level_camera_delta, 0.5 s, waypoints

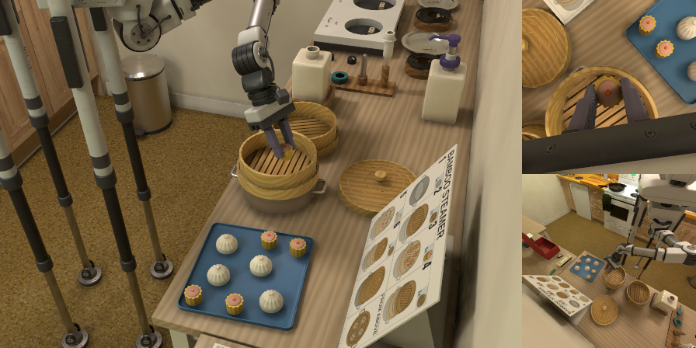R 33 793 1045, 34 88 -32, -69 0 -73, 31. Base. Camera 972, -2 64 77, 100 3 0

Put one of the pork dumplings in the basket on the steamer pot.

R499511507500500500499 B500500500
